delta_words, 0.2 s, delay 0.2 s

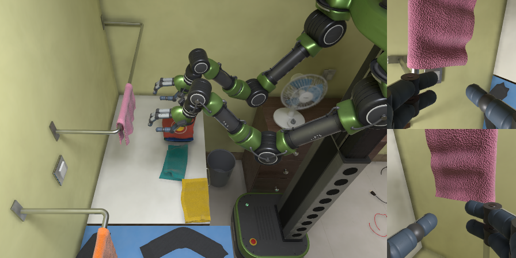R -108 749 888, -86 51 5, -51 -86 -1, 30, tips 0 -24 145, 12 23 147, -12 23 146. L -108 749 704, -86 51 5, 51 86 1, 31, tips 0 25 146, 12 -23 147, -12 -23 147. Base. Camera 2075, 3 73 68, 100 -5 0

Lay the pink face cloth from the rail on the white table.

R left 60 up 41 away 10 tipaway 1 cw 2 tipright 2 open 1t500499500i500500500m500501500 L left 58 up 41 away 11 tipaway 1 cw 2 tipright 2 open 1t500500500i500499500m500500500 B500500500
